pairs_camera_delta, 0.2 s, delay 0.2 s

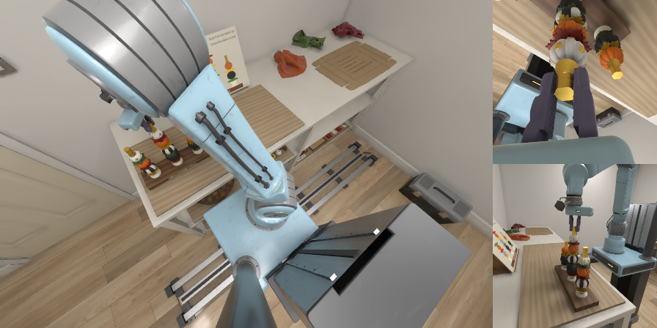R -317 -134 540, 0 46 89, 5 -89 46, 17. Camera 700, 0 -46 -89

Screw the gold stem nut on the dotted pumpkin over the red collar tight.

position x=+4 y=+0 z=+0 rotation rx=+0.0 ry=+8.2 rz=+15.7 grip=-6
